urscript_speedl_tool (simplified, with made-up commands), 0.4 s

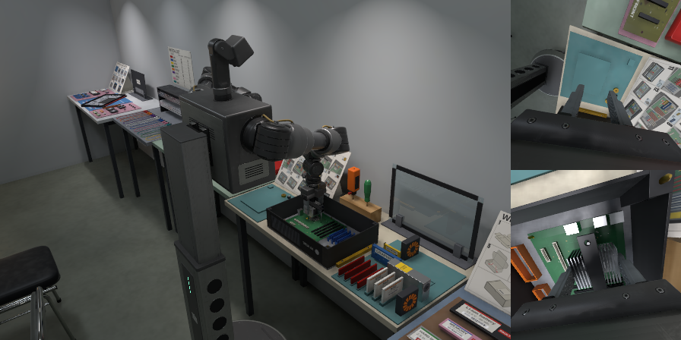R 199 988 1686, 0 100 0, 83 0 56, 70. L -64 823 1916, 0 100 0, 78 0 62, 43. Base. Camera 1054, -3 42 91, 100 7 0

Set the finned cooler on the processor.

right: speedl(in_tool([0.000, 0.000, 0.009, 0.00, 0.00, 0.00]), a=5)
right: rq_move(116)
left: speedl(in_tool([0.000, 0.000, 0.000, 0.00, 0.00, 0.00]), a=5)
left: rq_move(155)
set_base([0.000, 0.000, 0.000])
